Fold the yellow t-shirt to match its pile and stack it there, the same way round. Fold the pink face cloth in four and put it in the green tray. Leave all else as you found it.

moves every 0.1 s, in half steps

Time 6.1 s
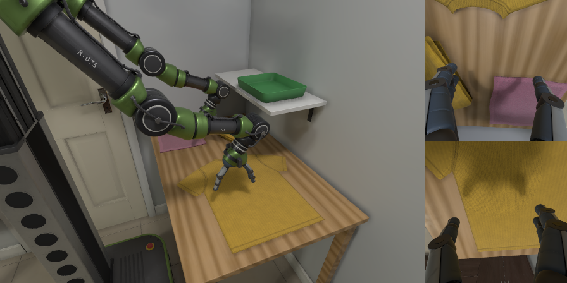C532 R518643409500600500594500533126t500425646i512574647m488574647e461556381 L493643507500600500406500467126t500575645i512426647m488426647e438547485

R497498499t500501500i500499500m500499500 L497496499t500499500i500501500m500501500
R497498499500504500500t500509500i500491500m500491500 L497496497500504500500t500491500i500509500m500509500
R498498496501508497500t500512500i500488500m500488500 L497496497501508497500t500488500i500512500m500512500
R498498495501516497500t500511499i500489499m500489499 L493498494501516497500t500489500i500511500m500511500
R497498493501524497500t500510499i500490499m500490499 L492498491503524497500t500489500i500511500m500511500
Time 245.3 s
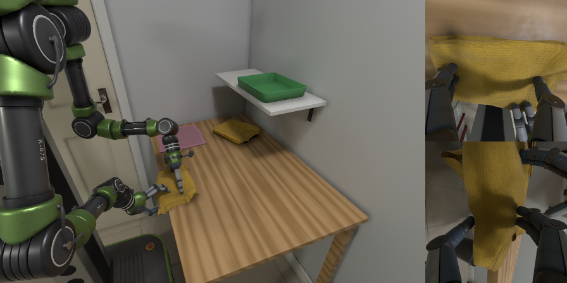C532 R445670417571541557532409526070t500456645i512542647m488543647e417593312 L458663438500600500532500405126t500575645i512426647m488426646e367604464

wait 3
Li500500501
Lm500499500
hold
Li500501500
Rt500502500i500498500m500498500 Lm500501500
R498498501t500505500i500495500m500495500 Li500500499
R497498499t500505500
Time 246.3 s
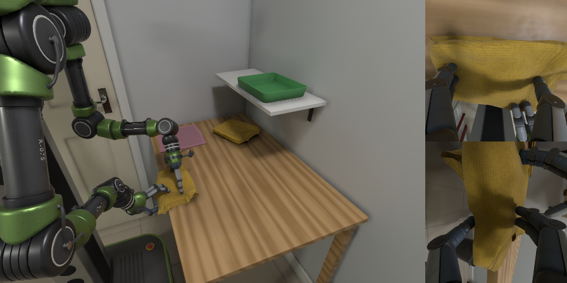C532 R445670417571541557532409526064t500459645i512540647m488540647e417593313 L458663438500600500533500405126t500575645i512426647m488426646e367604464

R497496499t500505500i500495500m500495500
R497492497t500505500i500495500m500495500
R497490499t500505500i500495500m500495500
R496488500t500505500i500495500m500495500
R497488499t500505500i500495500m500495500
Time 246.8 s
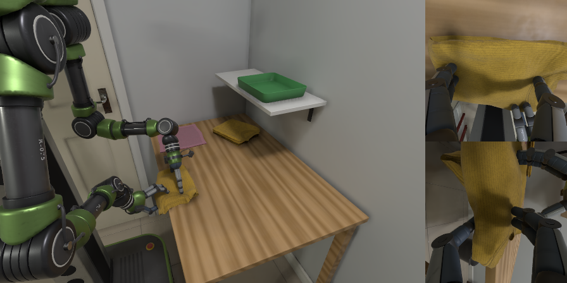C532 R445668417571541558532409526050t500466645i512533647m488533647e418592312 L458663438500600500533500405126t500575645i512426646m488426646e367604464

R497488499t500505500i500495500m500495500 Lm500500501
R497490499t500505500i500494500m500495500
R497490499t500505500i500494500m500494500
R497490499t500505500i500494500m500494500 Li500501501
R497490499t500505500i500494500m500494500
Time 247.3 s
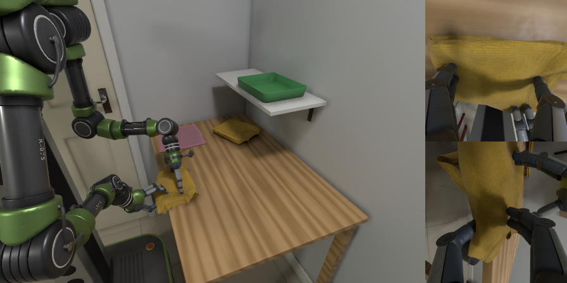C532 R445666416571541557532409526035t500473645i512525647m488525647e418592311 L458663438500600500533500405126t500575645i512426646m488426647e367604464

R497490499t500505500i500494500m500494500 Lm500501500
R498490501t500505500i500494500m500494500
R498490501t500505500i500494500m500494500
R498490501t500505500i500494500m500494500
R499488498t500505500i500494500m500494500 Lt500499501
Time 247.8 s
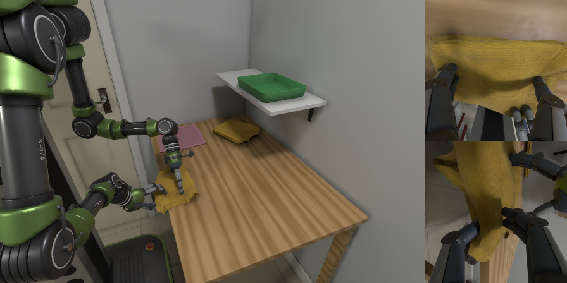C532 R444664416571541557532409526019t500480646i512516647m488517647e419591310 L458663438500600500533500405126t500575645i512426647m488426647e367604464

R500488500t500505500i500494500m500494500 Lm500500499
R500490500t500505500i500494500m500494500 Lt500499501
R498492501t500505500i500494500m500494500 Li500501500
Rt500506499i500493499m500493499
R500496500t500506500i500493499m500493499 Lm500500501
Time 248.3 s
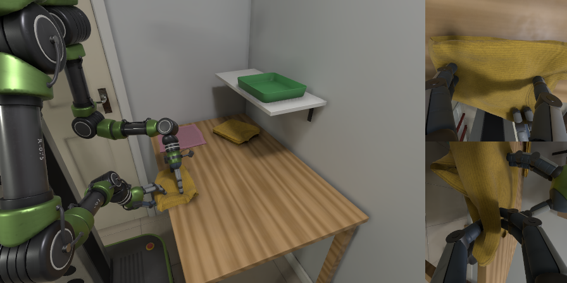C532 R444663416571541557532409526007t500486646i512510648m488510647e419591310 L458663438500600500533500405126t500575646i512426647m488426646e367604464

R501498502t500506500i500493499m500493499
R503498501t500501499i500492499m500493499
R502498504i500491499m500492499 Lt500499500
Rt500507497i500494497m500495497
R501498502t500524490i500484491m500484491
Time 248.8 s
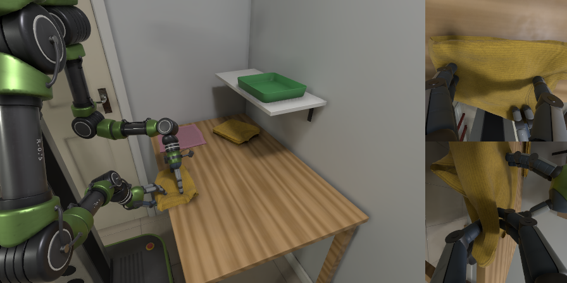C532 R445662416571541557532409526005t500484646i512506648m488507648e418591310 L458663438500600500533500405126t500575646i512426647m488426647e367604464

Rt500537479i500474483m500474484
Rt500542471i500467478m500467479
hold
Lm500500499
Rt500539472
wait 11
Li500500501
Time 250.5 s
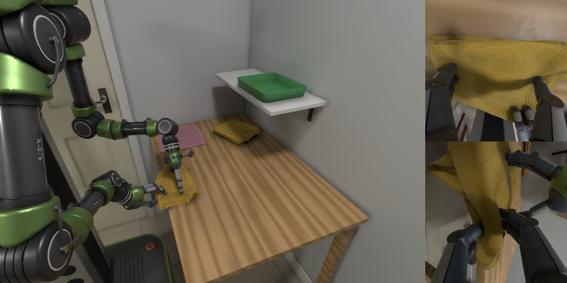C532 R445662416571541558532409526002t500487645i512506647m488507647e418591309 L458663438500600500533500405126t500575645i512426647m488426646e367604464

hold
Lm500500501
Li500501500
hold
Li500500499
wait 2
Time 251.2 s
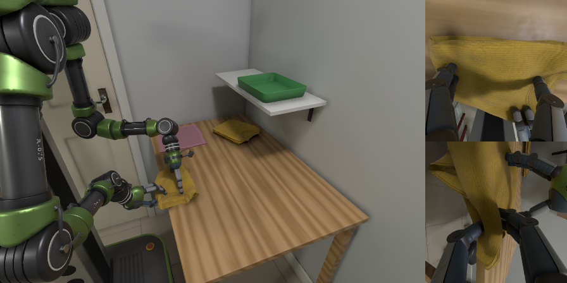C532 R445662416571541558532409526002t500487645i512506647m488507647e418591309 L458663438500600500533500405126t500575646i512426646m488426647e367604464

hold
hold
Lt500499500
hold
hold
Lm500501499
Li500501501
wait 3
Lt500499501m500500501
hold
Lm500500501
Li500501500
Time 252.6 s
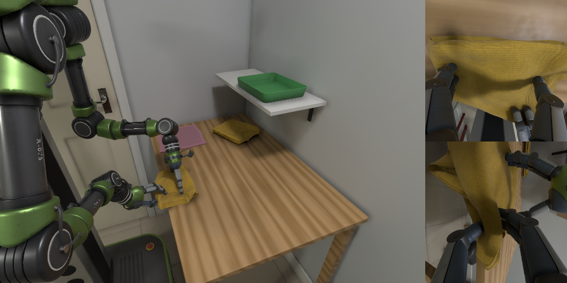C532 R445662416571541558532409526002t500487645i512506647m488507647e418591309 L458663438500600500533500405126t500575646i512426647m488426647e367604464

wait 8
Lt500499500
hold
hold
Lm500499499
hold
hold
hold
hold
hold
hold
Lm500500501
Lt500499501
hold
Lm500501500
hold
Li500501501
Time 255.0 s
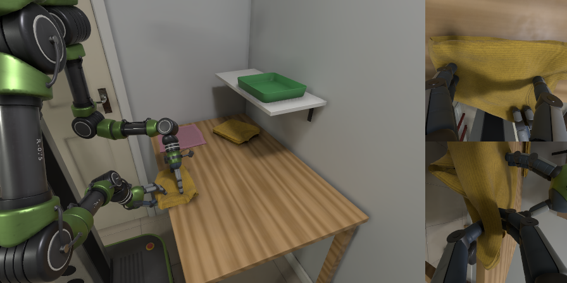C532 R445662416571541558532409526002t500487645i512506647m488507647e418591309 L458663438500600500533500405126t500575646i512426647m488426647e367604464

hold
hold
hold
Lt500499500i500501500
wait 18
Li500501500
Li500501500
Li500501500
Li500500501
Li500500501
hold
Li500501500
hold
hold
hold
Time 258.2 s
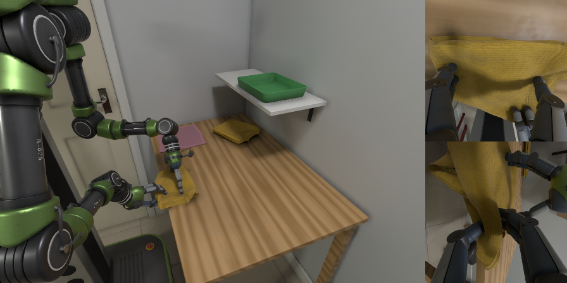C532 R445662416571541558532409526002t500487645i512506647m488507647e418591309 L458663438500600500533500405126t500575645i512426647m488426646e367604464

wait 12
Li500500499
Lt500499501m500501501
hold
hold
Li500501501
hold
hold
hold
hold
Li500501501
Lt500498500m500500499
hold
hold
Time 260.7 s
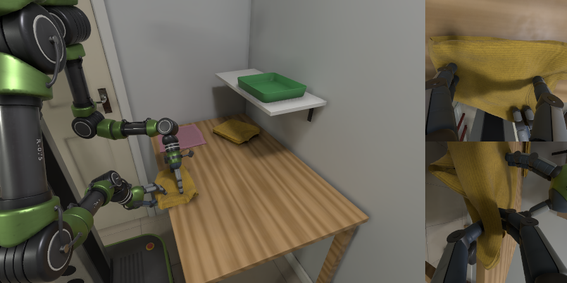C532 R445662416571541558532409526002t500487645i512506647m488507647e418591309 L458663438500600500533500405126t500575646i512426647m488426646e367604464

Lt500499500
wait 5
Lt500499501
hold
Rt500538474i500469480m500469480 Lt500499501i500501500
R497502499t500523486i500484489m500484489
R496502500t500497498i500509498m500508498
R496502500502500499500t500481500i500523499m500522499
Rt500478501i500524500m500524500
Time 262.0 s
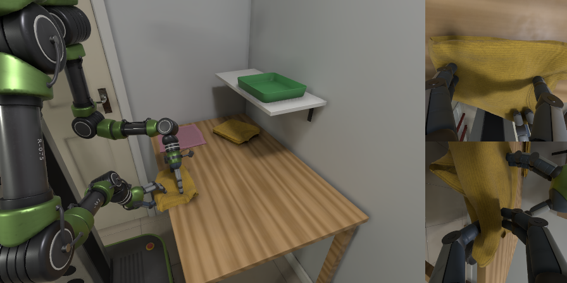C532 R445663416571540558531409525025t500478645i512520646m488520646e419591310 L458663438500600500533500405126t500575646i512426647m488426646e367604464

R496500500t500481501i500519500
R496500500501500497500t500493500i500507500m500507500
Rt500500501
R497500499503500497500
R497498499t500502500m500499500 L500502500
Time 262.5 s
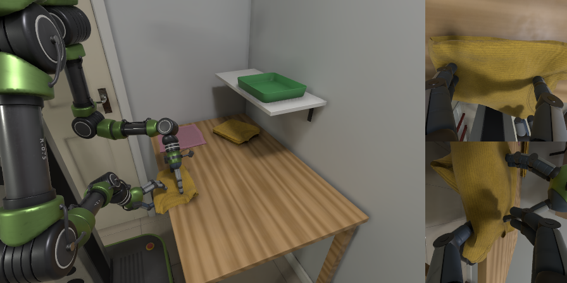C532 R444663416572539558530408524047t500467646i512532646m488532646e420591310 L458663438500600500533500405126t500575646i512426646m488426646e367604464

R497498497503500497500 L503502501
R495498498503500497500 L505500502
R494500496503500497500 L511500504
R494500496505500496500 L516500506t500499500m500500501
R493500494504500494500 L521502508
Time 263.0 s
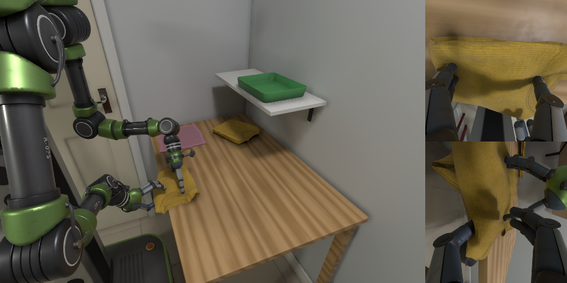C532 R443663415572535559528407522046t500468645i512532646m488531646e423591310 L460663438500600500533500405126t500575646i512426646m488425646e368604464

R491498495504500494500 L524502509
R491498495504500494500 L526502508t500500499m500501500
R493500494504500494500 L526500510
R496504495 L526500510
R498504495504500494500 L525502511t500500501
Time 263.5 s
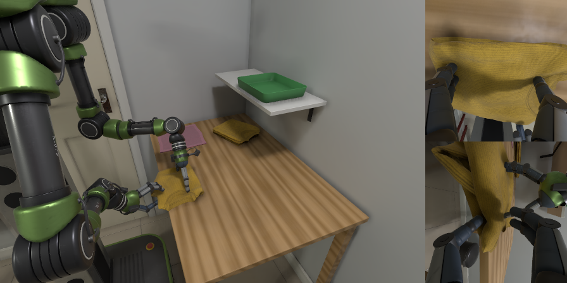C532 R442663414574531560524405520046t500468645i512532646m488531646e429591311 L465663440500600500533500405126t500575645i512426647m488426646e373605463

R498504496 L521502508
R498504496505500496500 L518502507
R499504498505500496500 L516502506
R499504498
R502502499503500497500 L506500504i500500501
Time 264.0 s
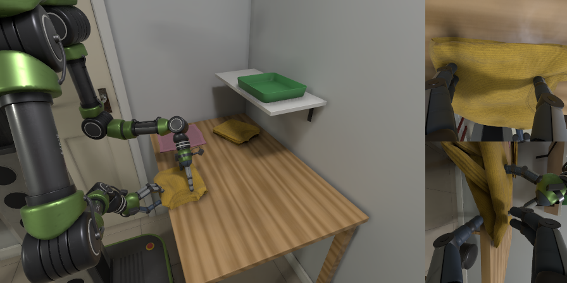C532 R442663414575527561521404517046t500468645i512532646m488531646e432591312 L469663441500600500533500405126t500576645i512426647m488426646e377605463

R502502499
R503502501
R503500503
R507498506 Lt500499501i500501500m500501501
R510498509
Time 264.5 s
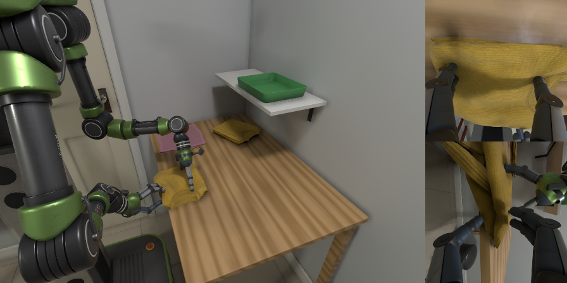C532 R443664414575526561521403516046t500468645i512532646m488531646e431591312 L469663442500600500533500405126t500576646i512426647m488426647e378605463

R513498510 Li500500499
R511498510 Lt500498500
R508498508 L500502500m500501500
hold
hold
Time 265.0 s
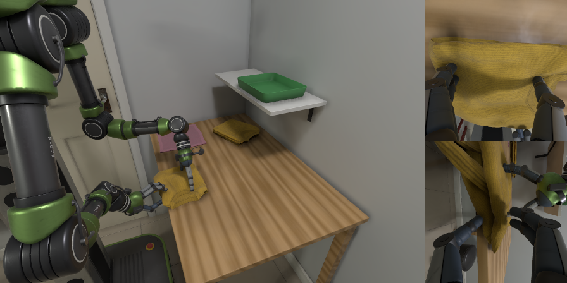C532 R445663415575526561521403516046t500468645i512532646m488531646e426591311 L469663441500600500533500405126t500575645i512426646m488426647e378605463

L498502501
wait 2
R497502499
R494502496
R490504491
R489504490 L501502502
L506502504t500500501i500501501
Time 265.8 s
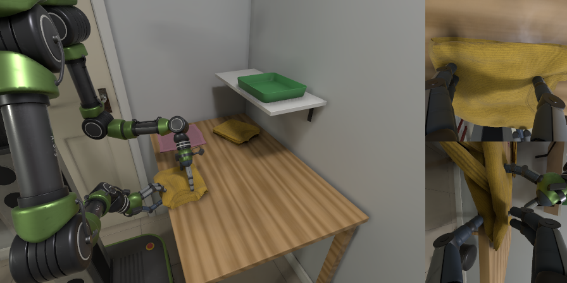C532 R444664414575526561521403516046t500468645i512532646m488531646e428591311 L469663441500600500533500405126t500575645i512426646m488426647e378605463

R496502495 L509502505
R497500497 L514502507
L517502508t500499500
L519502509
L518502507
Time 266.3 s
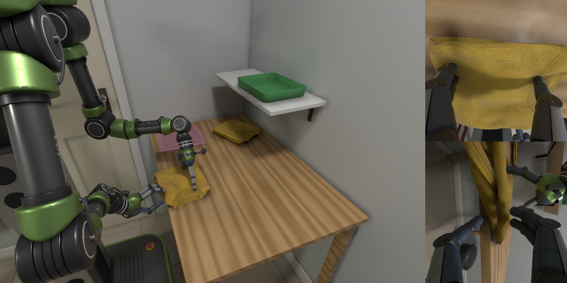C532 R444664414575526561520403516046t500468645i512532646m488531646e430591311 L472663443500600500533500405126t500575646i512426647m488426647e381605463

R500500500 L516502506i500501500
L513502505t500499500
R500498500 L511502504
R501498502
R505496502
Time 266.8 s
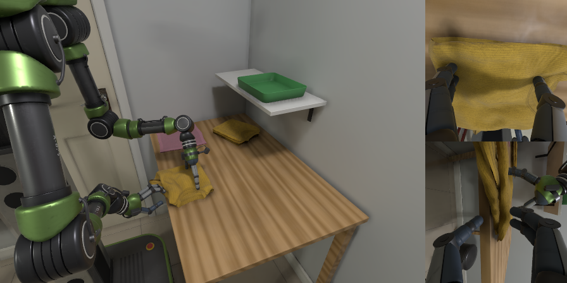C532 R444664413575526561521403516046t500468645i512532646m488531646e430591311 L475663444500600500533500405126t500575645i512426647m488426647e384605463

R509494505
R510494507
R508494508
hold
hold
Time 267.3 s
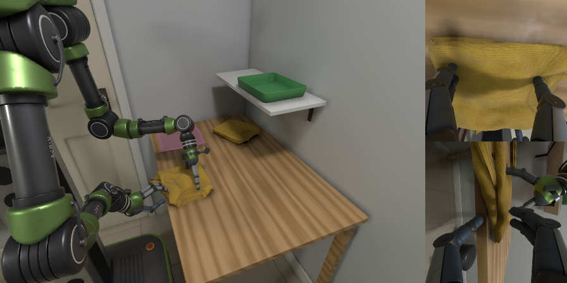C532 R446663415575526561521403516046t500468645i512532646m488531646e426591310 L475663444500600500533500405126t500575645i512426647m488426647e384605463

hold
R500500500
hold
Lt500499501
hold
R498498501 L493502499
L488502497
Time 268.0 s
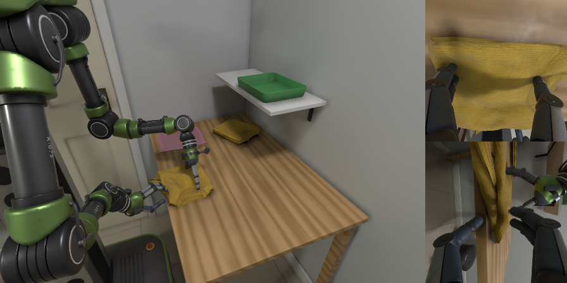C532 R446663415575526561521403516046t500468645i512532646m488531646e425591310 L475663444500600500533500405126t500575646i512426647m488426647e384605463

R498496501 L481502495
R496496502 L477502493m500501500
L474502492
R497498503 L473502492
R499498503 L473502492
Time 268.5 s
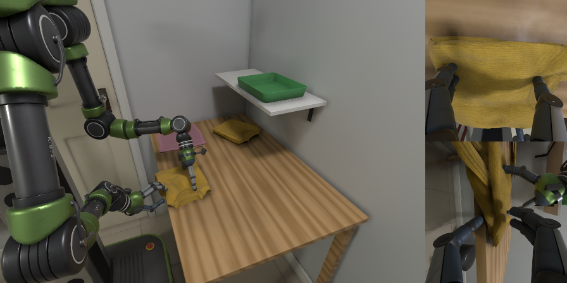C532 R446663415575526561521403516046t500468645i512532646m488531646e426591310 L471663442500600500533500405126t500575646i512426647m488426646e380605463

R499498503 L473502492t500499500
L473502492
L473502492i500500501
L473502492
L473502492
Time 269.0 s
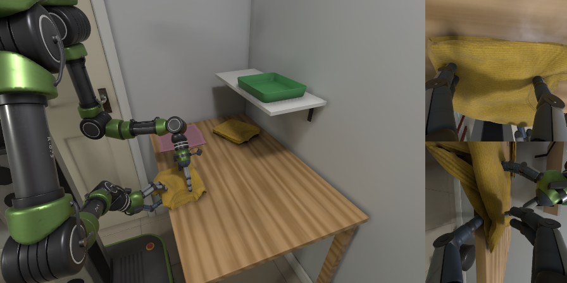C532 R446662415575526561521403516046t500468645i512532646m488531646e426591310 L467663441500600500533500405126t500575645i512425647m488426646e375605463

L473502492i500501500
R499498503 L473502492m500500501
L473502492
L474502492i500501500
L478502494
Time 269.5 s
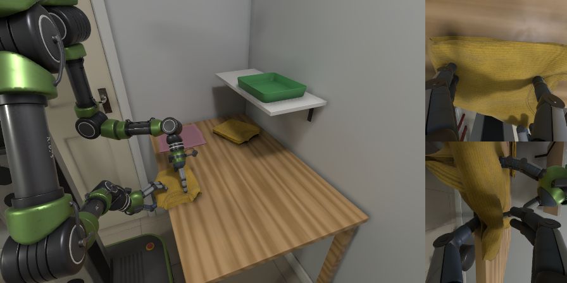C532 R446662415575526561521403516046t500468645i512532646m488531646e425591310 L462663439500600500533500405126t500575645i512425646m488426647e371605463

L485502496t500500501
Lt500500501i500502500
Lt500499500m500500499
Lt500499500
Li500501501
hold
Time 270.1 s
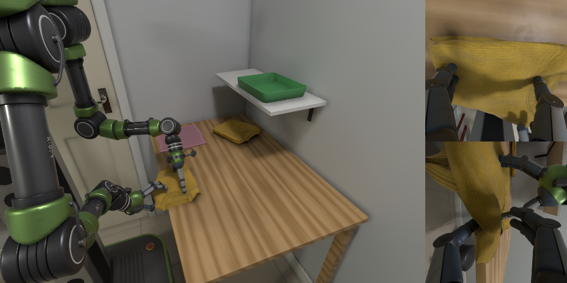C532 R446662415575526561521403516046t500468645i512532646m488531646e425591310 L461663439500600500533500406126t500575646i512426646m488426646e370605463

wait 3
Lt500499500
Lm500501501
Rt500502500i500498500m500498500
R497500499t500505500i500496500m500496500 L493502499i500502501
Ri500496500m500496500
R496500500498500501500t500504500i500496500m500496500 L490502498
R496498502496500502500t500504500i500496500m500496500 L490502498
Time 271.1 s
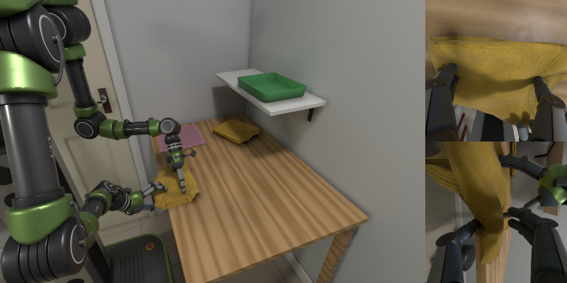C532 R445662415575526561521404516038t500473645i512528646m488527646e426591310 L461663439500600500533500405126t500575645i512426647m488426647e369605464

R496496502497500503500t500504500i500496500m500496500 L488502497
R498496501497500503500t500504500i500496500m500496500 L488502497
R497496499497500503500t500504500i500496500m500496500 L488502497
R497498499497500503500t500504500i500496500m500496500 L488502497i500501500
R497498499497500503500t500505500i500496500m500496500
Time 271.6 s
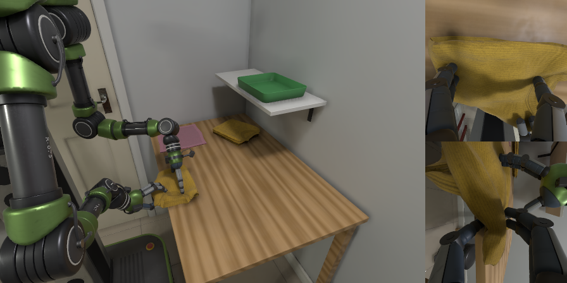C532 R445662415574529560523404518026t500478645i512522646m488521646e425590310 L459663438500600500533500405126t500575645i512426647m488426647e368604464

R498500501497500503500i500496500m500496500
R498500501497500503500t500505500i500496500m500496500
R498500501497500503500t500505500i500496500m500496500 L496502500m500500499
R499500503497500503500t500505500i500496500m500496500
R501502502497500503500t500505500i500496500m500496500 Lt500500501
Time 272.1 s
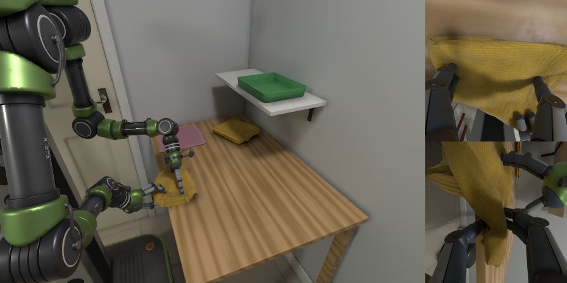C532 R445662415573533560525405520015t500485646i512517646m488516646e423590309 L459663438500600500533500405126t500575645i512426646m488426646e367604464

R502500504497500503500t500505500i500496500m500496500
R503498503497500503500t500506500i500495500m500495500
R503496503497500503500t500506499i500495500m500495500 L496502500
R505496502497500503500t500503499i500494500m500495500 Lt500499500m500500501
R503496503497500503500i500493499m500494499
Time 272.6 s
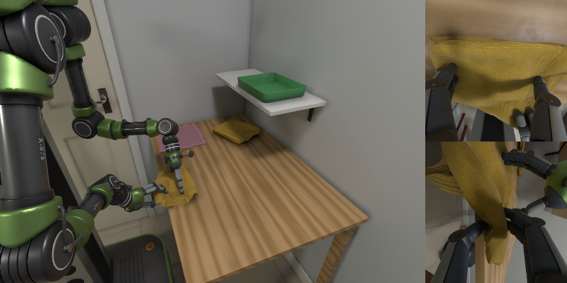C532 R446662416572536559528407522009t500487647i512514648m488513647e420590309 L459663438500600500533500405126t500575646i512426647m488426646e367604464

R503498503497500503500i500492499m500493499 Lm500500501
Ri500492499m500493499 Lt500499500
Ri500497499m500493499
Rm500492499 Lt500499500
Rt500505498
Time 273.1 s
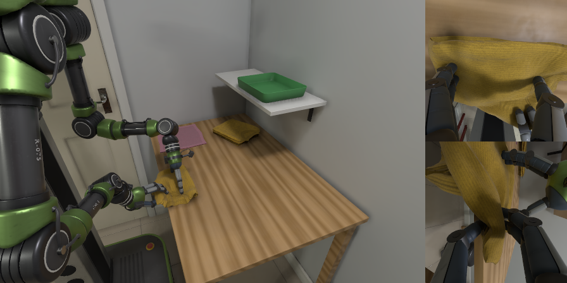C532 R446662416572537559529407523009t500485647i512512648m488509648e418591309 L459663438500600500533500405126t500575645i512426646m488426647e367604464

Rt500509496i500492497m500494497
Rt500524488i500480491m500482490
Rt500537477i500470484m500472483
Rt500541471i500467480m500468479 Li500501501m500500499
Rm500468480
hold
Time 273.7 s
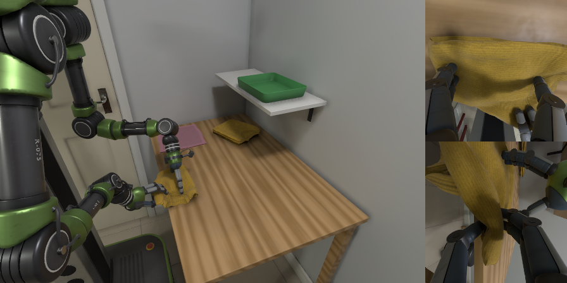C532 R446662416572537559529407523004t500486646i512509646m488507647e418591309 L459663438500600500533500405126t500575645i512426647m488426646e367604464

Lm500499500
hold
hold
Li500501500
hold
hold
Lm500501500
Lt500499501
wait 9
Lm500500501
Lt500499500
hold
hold
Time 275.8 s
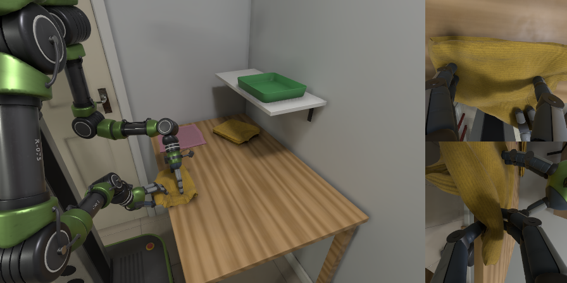C532 R446662416572537559529407523004t500486646i512509646m488507647e418591309 L459663438500600500533500405126t500575645i512426647m488426647e367604464

hold
hold
Lm500500499
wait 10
Lt500498501
Lm500500501
hold
hold
hold
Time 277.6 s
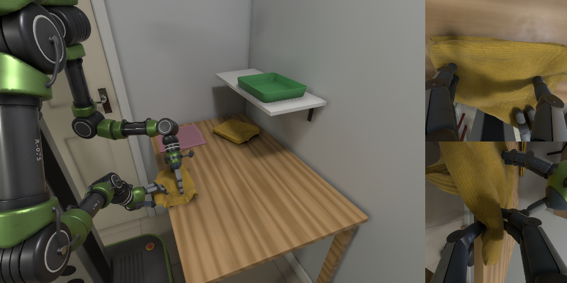C532 R446662416572537559529407523004t500486646i512509646m488507647e418591309 L459663438500600500533500405126t500575645i512426647m488426647e367604464

hold
Lt500499500
hold
Lm500500499
hold
Lm500500499
hold
L496494500t500499501
L496482500
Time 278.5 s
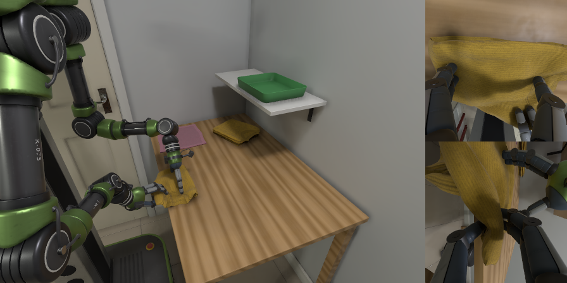C532 R446662416572537559529407523004t500486646i512509646m488507647e418591309 L458662438500600500533500405126t500575645i512426647m488426646e367604464

L496464502
L496446502
L496432506t500501500
L493424510501504497500i500499500
L494436511
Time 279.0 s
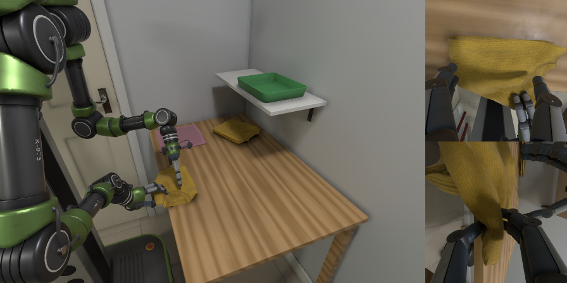C532 R446662416572537559529407523004t500486646i512509646m488507647e418591309 L458651439501600500532500405126t500575646i512426647m488426646e367604464

L494460507
L497482503
hold
hold
hold
hold
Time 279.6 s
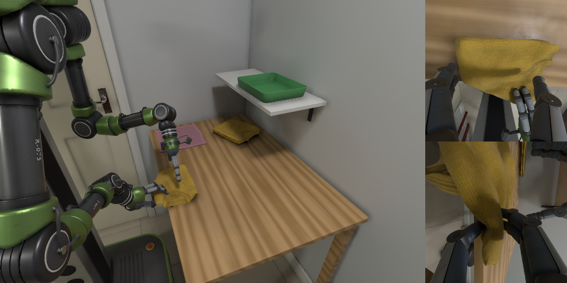C532 R446662416572537559529407523004t500486646i512509646m488507647e418591309 L458647439501600501531500405126t500575646i512425647m488426646e367604464

L490482513503514492500t500491500i500509500m500510501
L483466525504528485500t500488500i500513500m500513501
L474460535508538479500t500490499m500512500
L472466536510542478500t500491499i500510499m500510499
L472476532511544480500t500490499i500511499m500510499
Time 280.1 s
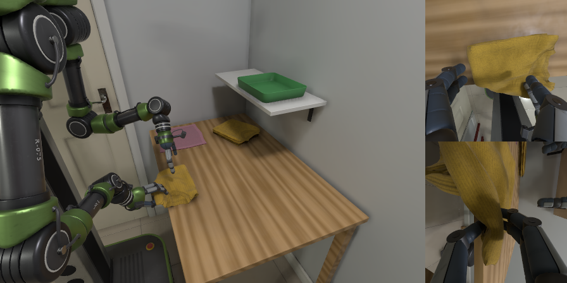C532 R446662416572537559529407523004t500486646i512509646m488507647e418591309 L454641445513599504511502401101t500561646i512442647m488443647e362604463

L473484527513544479500t500489500i500511500m500511500
L472492521513544479500t500488500i500505500m500505500
L469496518513544479500t500495500i500506500m500506500
L468496516514544481500t500495500i500505500
L466496513515544480500t500491500i500508500m500508500
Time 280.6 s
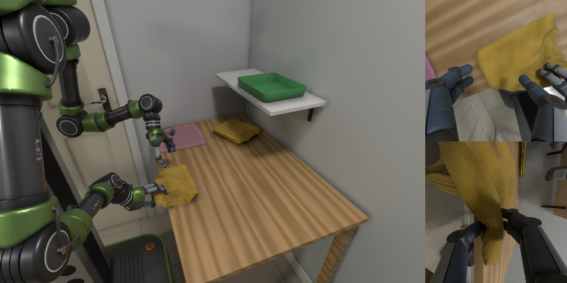C532 R446662416572537559529407523004t500486646i512509646m488507647e418591309 L449639449529596506480512403078t500548646i512453646m488453646e353602463

L465498511515544480500t500498500i500502500m500502500
L465498509515544480500
L464500507518544481500m500498500
L464498507518542481500
L465500504520542480500
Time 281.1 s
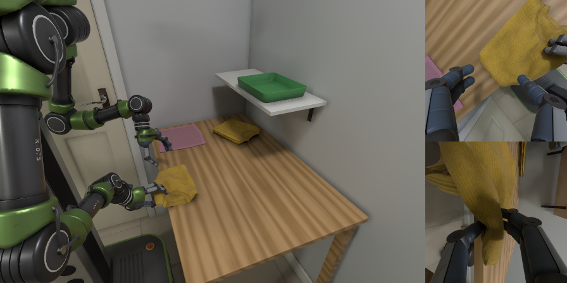C532 R446662416572537559529407523004t500486646i512509646m488507647e418591309 L442639451544590506454528416075t500547646i512454646m488454646e342598463

L465500504520542480500
L465500504520542480500
L465500504520542480500
L467502504520540480500
L467504504522540481500
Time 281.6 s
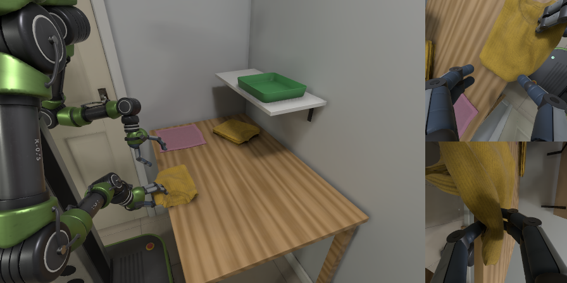C532 R446662416572537559529407523004t500486646i512509646m488507647e418591309 L435639451557582503437546437076t500547646i512454646m488454646e330592465

L469508503522540481500
L468510501522542481500
L468514501523540483500
L467516499525540482500
L467518499526538480500
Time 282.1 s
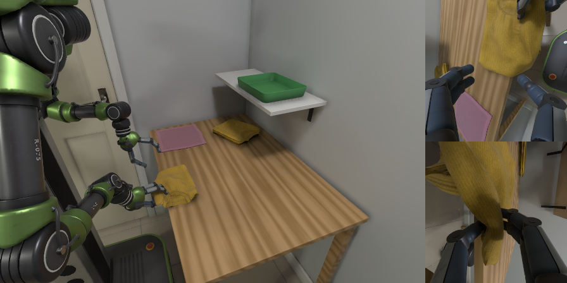C532 R446662416572537559529407523004t500486646i512509646m488507647e418591309 L429641451568574498430563466076t500547646i512454646m488454646e320585471

L467520499526538480500
R501500502 L467524499525538478500
L467530499525536478500
L469546498523532477500
L475558498520524476500
